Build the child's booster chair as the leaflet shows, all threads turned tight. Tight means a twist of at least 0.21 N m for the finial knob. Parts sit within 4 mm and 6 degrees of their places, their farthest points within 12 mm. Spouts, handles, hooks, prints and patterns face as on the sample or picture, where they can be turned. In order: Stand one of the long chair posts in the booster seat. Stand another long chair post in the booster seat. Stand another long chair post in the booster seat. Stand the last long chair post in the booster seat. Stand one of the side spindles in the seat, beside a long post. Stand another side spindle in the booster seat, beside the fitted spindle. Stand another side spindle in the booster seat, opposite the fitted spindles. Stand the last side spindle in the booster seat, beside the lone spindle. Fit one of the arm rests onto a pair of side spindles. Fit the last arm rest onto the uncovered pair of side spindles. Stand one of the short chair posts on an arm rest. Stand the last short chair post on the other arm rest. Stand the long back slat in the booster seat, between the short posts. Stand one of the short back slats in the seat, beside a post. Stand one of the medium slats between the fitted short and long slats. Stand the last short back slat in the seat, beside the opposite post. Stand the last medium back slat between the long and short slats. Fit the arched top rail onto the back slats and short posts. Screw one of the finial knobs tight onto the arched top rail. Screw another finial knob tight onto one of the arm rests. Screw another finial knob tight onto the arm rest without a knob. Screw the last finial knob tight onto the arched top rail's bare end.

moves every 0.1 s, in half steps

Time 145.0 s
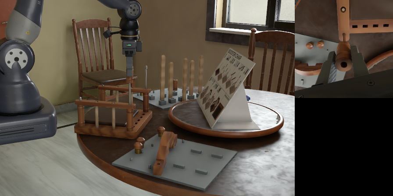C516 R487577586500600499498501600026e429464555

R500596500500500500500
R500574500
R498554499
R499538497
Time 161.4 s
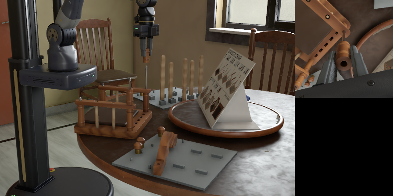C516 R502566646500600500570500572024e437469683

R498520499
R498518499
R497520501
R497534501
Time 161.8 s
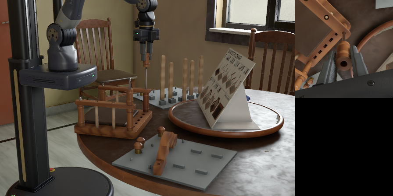C516 R502571646499600500570500572024e439470682

R500550500
R500568500
R497576501
R497570501
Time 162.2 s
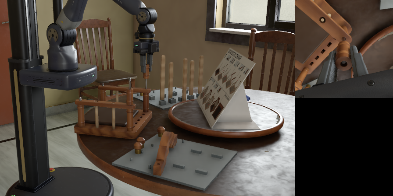C516 R502585646499600500570500572024e444474679

R497556501
R498538499
R498524499
R497512501
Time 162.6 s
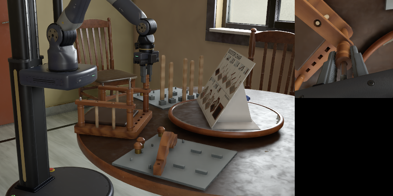C516 R502595646500600500570500572024e449478676

hold
hold
R497500501500500500511
hold
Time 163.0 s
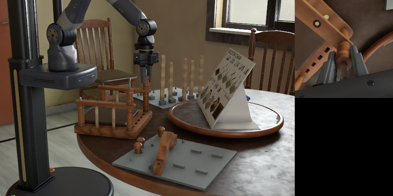C516 R502595646500600500570500572029e449478676

hold
R500498500
hold
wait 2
R497482501
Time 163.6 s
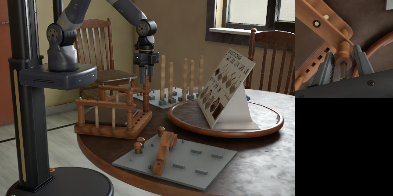C516 R502595646500600500570500572035e449478676

R497464501
R499444502
R500428504
R504414517500504500500
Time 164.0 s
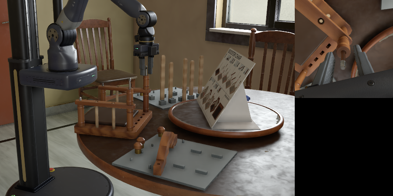C516 R502584646500600500570500572035e444474679

R511408532500506500500
R519416554500508500500
R525432570500512500500
R533450584500514500500
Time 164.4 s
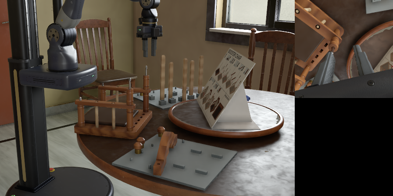C516 R506566657500600499574501567035e438469687

R535464592502516501500
R535476596502516501500
R536480595500516500500
R536488597500516500500
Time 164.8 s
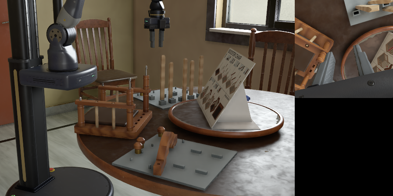C516 R515560677499600499582501557035e439468695

R532496593503516499500
R527512575503514499500
R522526556501510498500
R512532531
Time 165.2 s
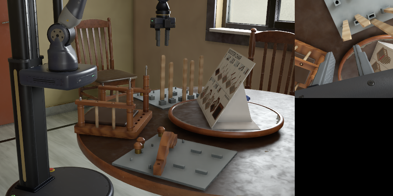C516 R521562694499600499587501549035e444470701

R501526510
R497516501
hold
hold
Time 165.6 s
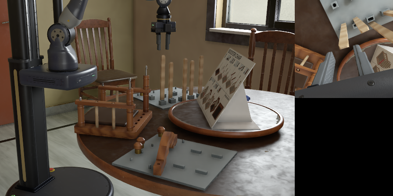C516 R522566696500600499587501549035e446471701

R498498499500502500500
hold
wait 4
R497498498
hold
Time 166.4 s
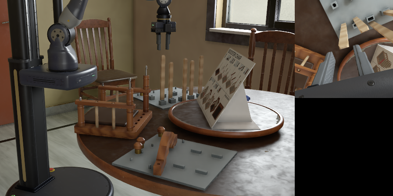C516 R522566696499600499588501548035e446471701

hold
hold
R498516499500498500500
R498534499
R498548499
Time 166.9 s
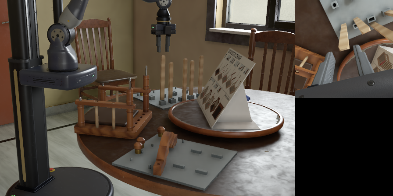C516 R522570696499600499587501549035e447472701

R498550499
R498544499
R498534499
R497518498
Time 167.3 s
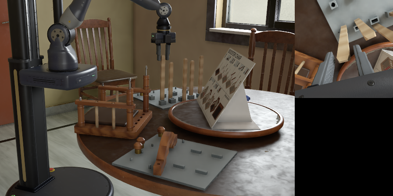C516 R522580696499600499587501549035e452475701

hold
hold
R498498499500498500465
hold
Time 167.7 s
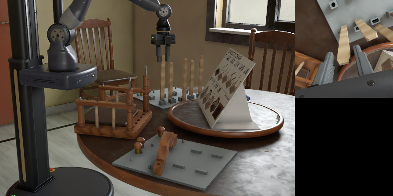C516 R522581695499600499587501549031e452475700

hold
hold
hold
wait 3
R498480499
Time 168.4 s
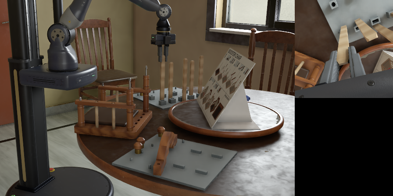C516 R522581695499600499587501549019e452475701

R498460499
R497440501
R497424501
R498406499
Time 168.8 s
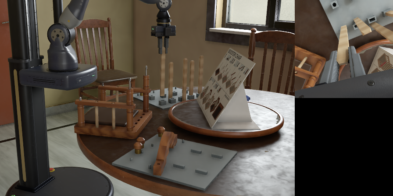C516 R522568696499600499587501549019e447472701

R497394498
R496390495
R495390490500498500500
R490396475500494500500
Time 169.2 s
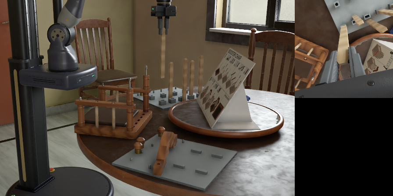C516 R521545695499600499587501550019e440468701

R484404457500488500500
R479418435500482500500
R472434419500476500500
R469452406500472500500
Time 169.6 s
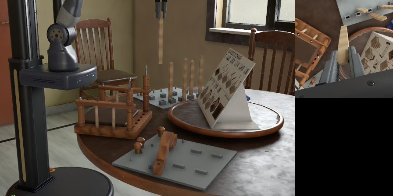C516 R517527682500600500579501561019e434466698

R466466399500472500500
R466474399500472500500
R464476398500470500500
R464476398498470499500
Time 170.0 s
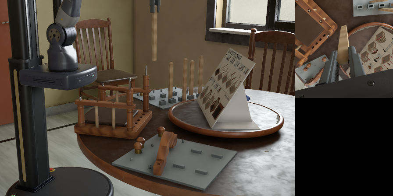C516 R510521660500600501564500577019e432465691

R464476398497470501500
R464474398497470501500
R466478399500470500500
R466486399500470500500
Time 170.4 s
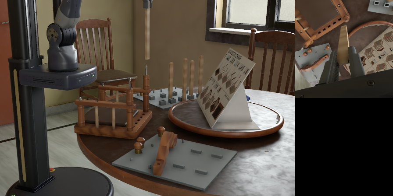C516 R502516638500600500545500589019e432467683

R465500401499472502500
R469526413497474501500
R476554431498480499500
R484582457500486500500
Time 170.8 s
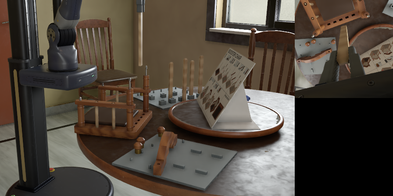C516 R496521619500600500528500596019e433470674

R490598478
R495606492
R497606498
R497608501
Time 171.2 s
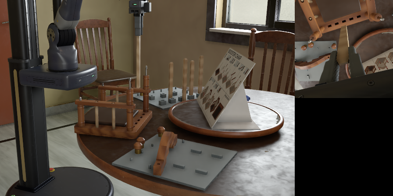C516 R495544616500600500525500597019e434472672

R499606502
R499596502
R499582502500498500500
R497560501
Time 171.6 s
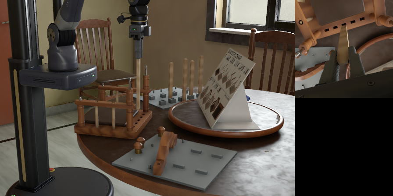C516 R495565616499600500524500597019e438475669

R497536501
R497514501
R499504502
hold
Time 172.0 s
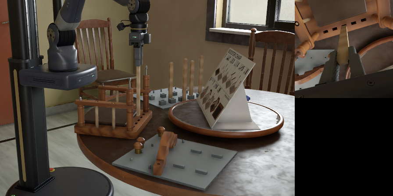C516 R495570616500600500524500597019e439476668

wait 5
R499498502
hold
hold
R497498501
R497504501
R498514499
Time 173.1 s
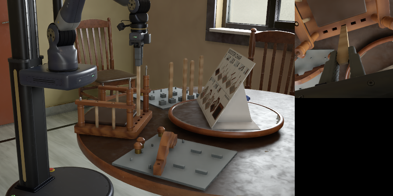C516 R495571616500600500524500597019e439476668

R498522499
R498520499
R500514500
R499512502
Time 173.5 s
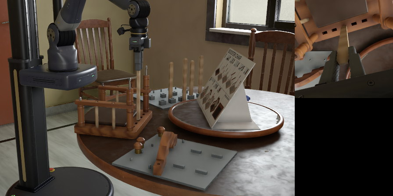C516 R495575616499600500524500597019e440477666

R497510501
hold
hold
hold
